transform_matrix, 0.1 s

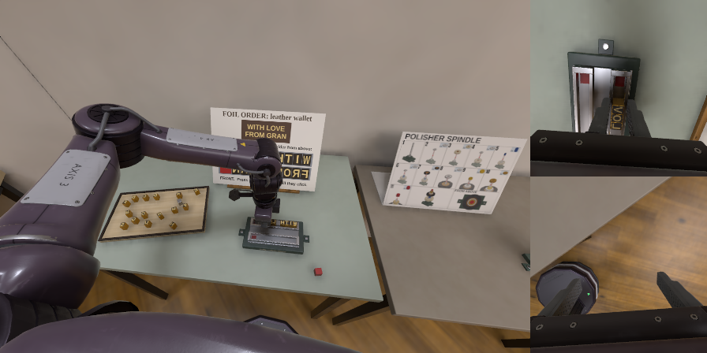R 223 -640 85, 0 0 -100, -39 -92 0, 110. L 449 79 56, 0 0 -100, 100 9 0, 24. Base. Head 11 49. Camera 132 13 651, 64 13 -75, 20 -98 0
right matrix: 0.922 -0.387 0.004 0.223 -0.387 -0.922 0.003 -0.640 0.002 -0.005 -1.000 0.085; gripper: 0.110
left matrix: -0.093 0.996 0.002 0.449 0.996 0.093 0.000 0.079 0.000 0.002 -1.000 0.056; gripper: 0.024
base: 0.000 0.000 0.000
head: 0.199 0.850

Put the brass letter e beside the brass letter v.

right matrix: 0.922 -0.387 0.004 0.223 -0.387 -0.922 0.002 -0.640 0.003 -0.004 -1.000 0.085
left matrix: -0.094 0.996 0.005 0.448 0.996 0.094 0.000 0.079 0.000 0.005 -1.000 0.068; gripper: 0.031
head: 0.196 0.850
